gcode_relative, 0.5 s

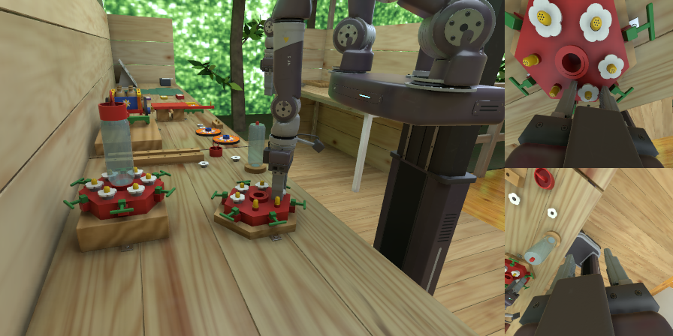R 252 -411 260, -1 0 -100, -60 -80 0, 56. L 340 48 60, 0 0 -100, -44 -90 0, 45. Base. Camera 564 734 405, -20 -91 -37, -98 20 4

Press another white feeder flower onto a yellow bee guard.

T1 G91 G1 X87.9 Y37.1 Z-65.2 A-0.5 B0.1 C-14.9 S55.7
T2 G91 G1 X0.9 Y0.1 Z25.0 A0.0 B0.0 C0.0 S43.7
